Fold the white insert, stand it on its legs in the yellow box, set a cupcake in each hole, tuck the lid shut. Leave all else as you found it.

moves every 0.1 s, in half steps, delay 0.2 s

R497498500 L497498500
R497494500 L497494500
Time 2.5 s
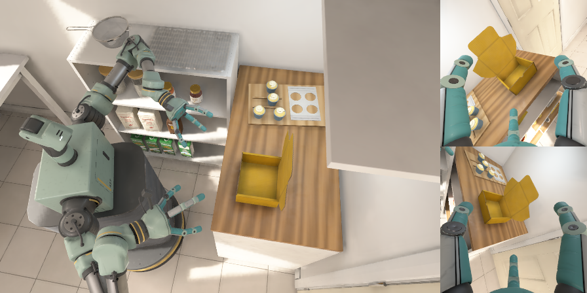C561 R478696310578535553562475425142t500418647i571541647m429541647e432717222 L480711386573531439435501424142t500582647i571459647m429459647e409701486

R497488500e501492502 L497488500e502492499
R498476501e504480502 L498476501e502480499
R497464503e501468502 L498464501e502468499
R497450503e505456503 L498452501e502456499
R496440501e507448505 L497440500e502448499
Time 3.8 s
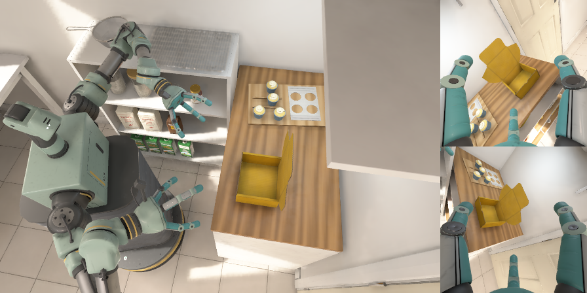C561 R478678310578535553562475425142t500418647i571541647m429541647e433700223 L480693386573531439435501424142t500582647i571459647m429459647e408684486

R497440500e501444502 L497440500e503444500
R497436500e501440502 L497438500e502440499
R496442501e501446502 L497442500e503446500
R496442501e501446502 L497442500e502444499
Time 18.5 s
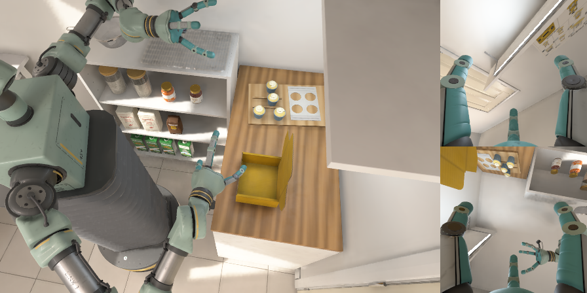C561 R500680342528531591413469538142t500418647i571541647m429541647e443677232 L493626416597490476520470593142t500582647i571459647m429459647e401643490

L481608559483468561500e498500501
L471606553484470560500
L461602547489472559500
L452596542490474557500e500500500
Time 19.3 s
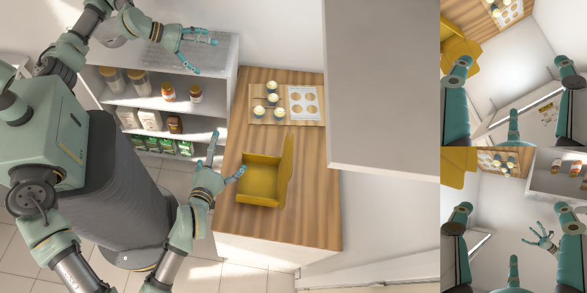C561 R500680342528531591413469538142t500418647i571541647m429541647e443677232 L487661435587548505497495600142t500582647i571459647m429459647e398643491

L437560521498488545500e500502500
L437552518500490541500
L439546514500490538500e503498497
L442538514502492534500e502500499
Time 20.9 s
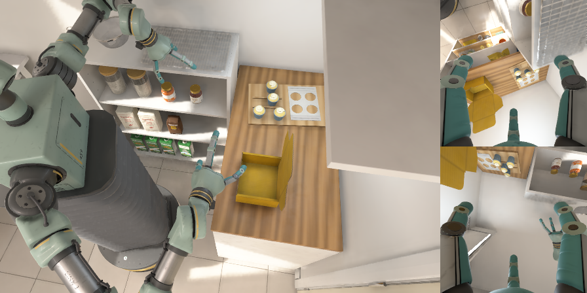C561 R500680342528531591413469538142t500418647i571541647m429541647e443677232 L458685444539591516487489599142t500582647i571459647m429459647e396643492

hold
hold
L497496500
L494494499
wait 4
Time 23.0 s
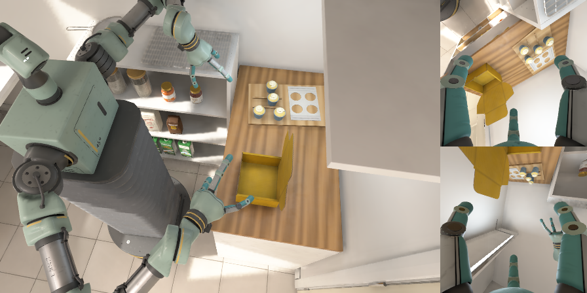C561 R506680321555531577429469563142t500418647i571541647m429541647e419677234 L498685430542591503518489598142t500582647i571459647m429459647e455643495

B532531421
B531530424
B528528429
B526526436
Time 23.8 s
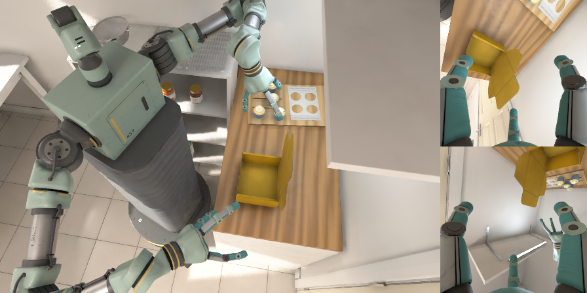C561 R505680290582531547462469587142t500418647i571541647m429541647e389677247 L543685392539591485557489581142t500582647i571459647m429459647e530643469

B506506485
hold
hold
hold
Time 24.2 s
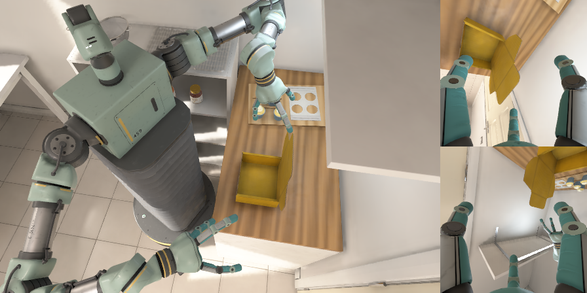C561 R504680284586531540469469590142t500418647i571541647m429541647e383677251 L549685383538591482564489576142t500582647i571459647m429459647e543643461

hold
hold
hold
hold
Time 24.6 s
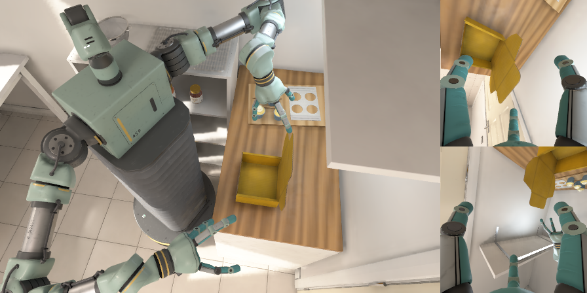C561 R503680283586531540469469590142t500418647i571541647m429541647e384677251 L549685383538591482564488576142t500582647i571459647m429459647e543643461

hold
hold
hold
hold
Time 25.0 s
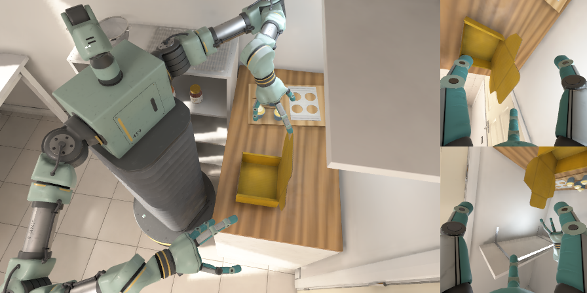C561 R503680283586531540469469590142t500418647i571541647m429541647e384677251 L549685383538591482564489576142t500582647i571459647m429459647e543643461

hold
hold
Rt500507500i494496500m506496500 L505506512t500492500i493504500m507504500
Rt500512500i490494500m510494500 L509516524501500502500t500488500i489506500m510506500
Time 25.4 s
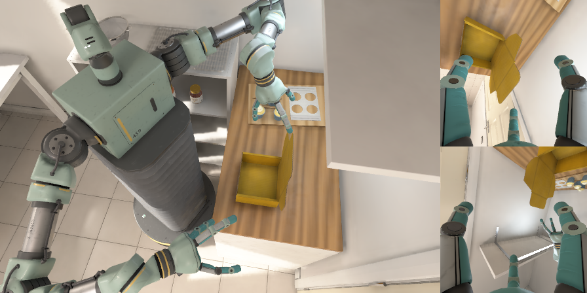C561 R503680283586531540469469590142t500418647i571541647m429541647e384677251 L549685383538591482564489576142t500582647i571459647m429459647e543643461

Rt500511500i490494500m510494500 L520532546502498506500t500489500i490506500m510506500
Rt500509499i491495499m509495499 L532548567504498507500t500492500i491505500m509505500
Rt500506500i491495500m509495500 L545564587505496512500t500494500i490506500m510506500
Rt500505500i490495500m510495500 L551576600506496513500t500495500i490506500m510506500
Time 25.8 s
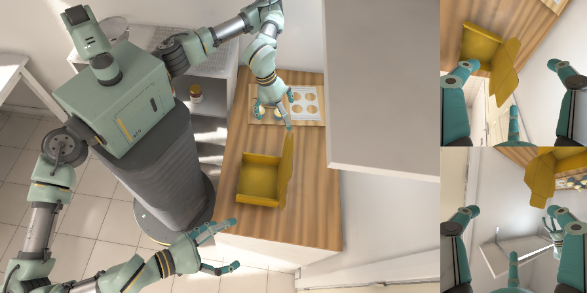C561 R503680283586531540469469590126t500429647i561535647m439535647e384677251 L550687385537591482564489576125t500571647i561465647m439465647e542645464

Rt500505500i490494500m510494500 L556582609506494513500t500495500i491505500m509505500
Rt500507500i490494500m510494500 L556586612506494513500t500493500i490506500m510506500
Rt500508500i490494500m510494500 L557586614506494513500t500492500i490506500m510506500
Rt500508500i490494500m510494500 L559586612506496513500t500491500i490506499m510506499
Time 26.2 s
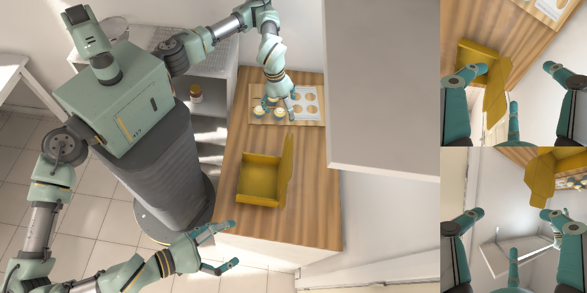C561 R503680284586531540469469590100t500438647i548528647m452528647e384677251 L559700401530594486563491577101t500563647i549472647m451472647e536654477

Rt500508500i490494500m510494500 L559586612506496513500t500491500i490506494m510506494
Rt500509500i490494500m510494500 L559586612506496513500t500492500i490506490m510506490
Rt500509500i489494500m511494500 L557586614506494513500t500492500i489506488m511506488
Rt500511500i491495500m509495500 L557586614506494513500t500489494i492505491m509505491
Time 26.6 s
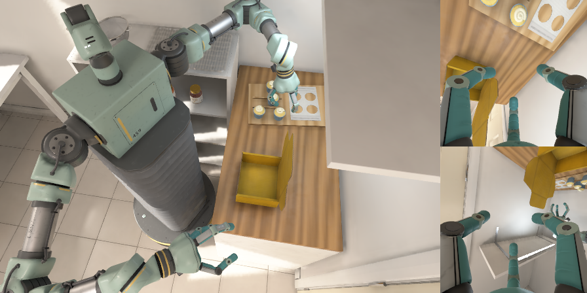C561 R503680284586531540469469590075t500448647i537521647m463521647e384677251 L568714419523597489561494579073t500551647i535480643m464480643e527658489

Rt500512500i495497500m505497500 L557586614506496513500t500488490i497502495m503502495
Rt500512500i497498500m503498500 L559586612506496513500t500489488i498501498m502501498
Rt500503500i495497499m505497499 L557586611506496513500t500490492
Rt500511497i484491494m516491494 L557586611507496512500t500492499i492504497m508504497
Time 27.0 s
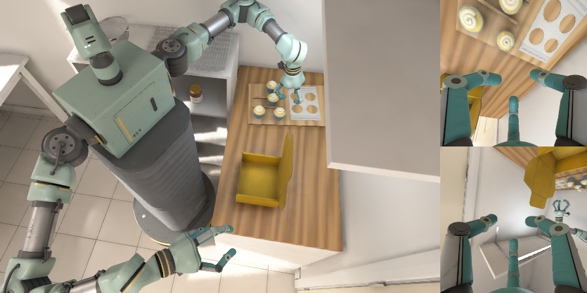C561 R503680284586531540469469590052t500462647i527516647m473516647e384677251 L577728436515599493559497580049t500537640i526485633m474485633e522660493

Rt500503499i497499499m503499499 L556588609509496514500t500504505i499500500m501500500
Rt500512497i490495496m510495496 L552592605507494515500t500502501
Rt500500502i508505503m492505503 L541598585506494513500t500499495
L529600561506496511500t500497495i498501499m502501499e549530447
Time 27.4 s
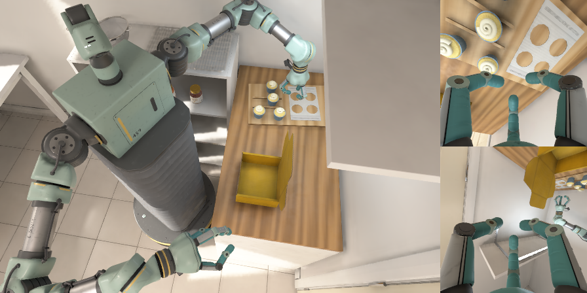C561 R503680284586531540469469590031t500470645i517510644m483510644e384677251 L585740451508600496558499581039t500531637i522487631m478487631e524662492

Rt500496502i509505503m491505503 L516586536506498508500t500492495i489506494m511507494e538528451
L508562516t500500499i499501500m501501500
L501534507504498502500t500499500i504498502m496498502
Lt500502501
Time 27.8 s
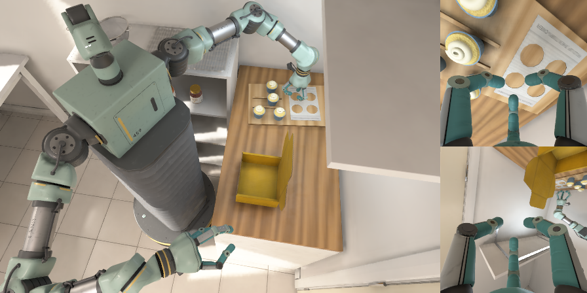C561 R504680284586531540469469590042t500471647i525515647m475515647e384677251 L591757463501600499556501583031t500528632i519489629m481489629e530666485

hold
hold
hold
hold
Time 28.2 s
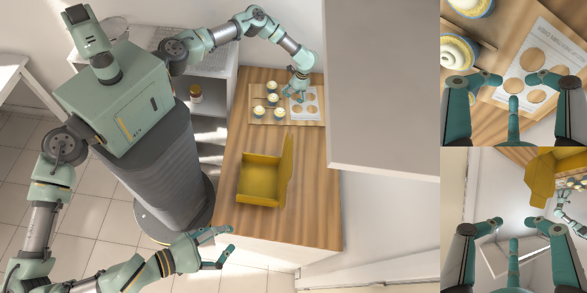C561 R503680284586531540469469590044t500470647i526515647m474515647e384677251 L591761464500600500555500583041t500529633i524486632m475486632e532668482

hold
hold
R496498498 L497496497
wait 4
L497506500
R494498499 L497516503
L497534505
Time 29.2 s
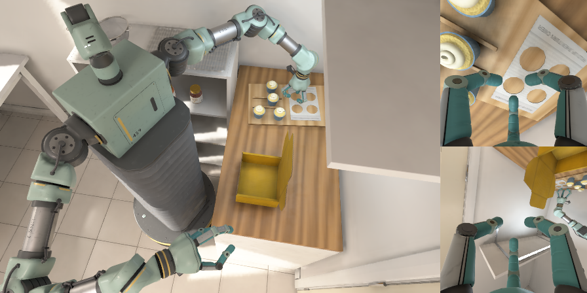C561 R503680283586531540469469590044t500470647i526515647m474515647e384677251 L591761463500600500555500583042t500529633i525486632m475486632e532668482

L497546505
L497548505
L498544504
L497536503
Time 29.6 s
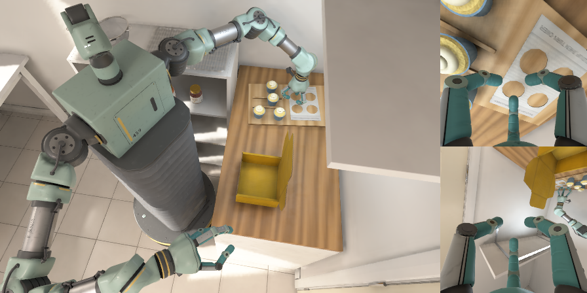C561 R503680283586531540469469590044t500470647i526515647m474515647e383677251 L591765464500600500555500583042t500529633i525486632m475486632e533670480

L497528500
L496516501
hold
L497500500
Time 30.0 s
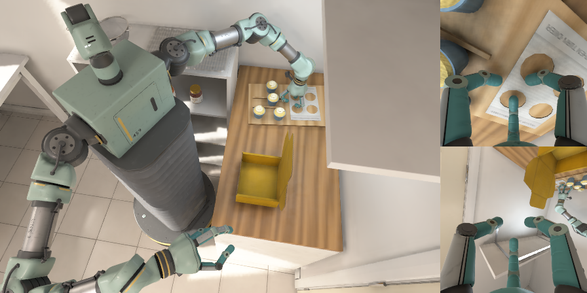C561 R503680283586531540469469590044t500470647i526515647m474515647e383677251 L591772464500600500555500583042t500529633i525486632m475486632e534673478

Lt500494500i497502500m503502500
Lt500493500i496503500m504502500
Lm504502500
Lt500497500i496502500m504502500
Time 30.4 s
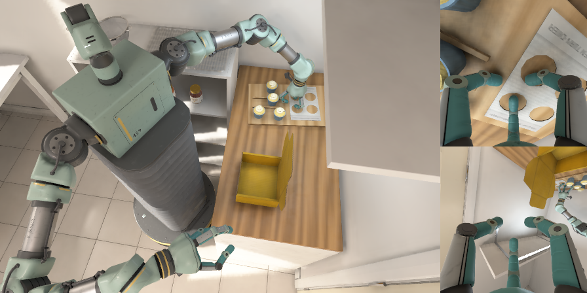C561 R503680283586531540469469590044t500470647i526515647m474515647e383677251 L591773464500600500555500583040t500528633i524486632m476486632e534674477

Lt500498500i496502500m504502500
Lt500498500i496502500m504503500
Lt500502500i496502500m500501500
Li498501500m500500499
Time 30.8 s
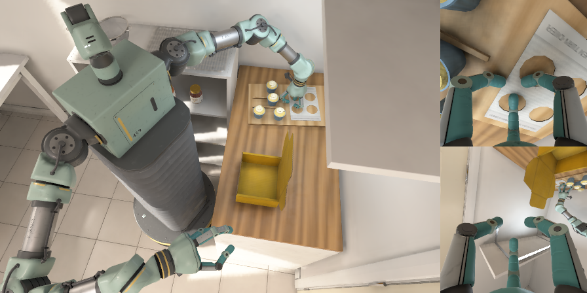C561 R503680283586531540469469590044t500470647i526515647m474515647e383677251 L591773464500600500555500583029t500522633i519489632m480488633e534674477

Lt500498498i498501498m504502498
Lt500495498i496503497m506503497
Lt500493497i493504496m508505496
Lt500494497i494503496m507504496
Lt500496498i495503497m506504497
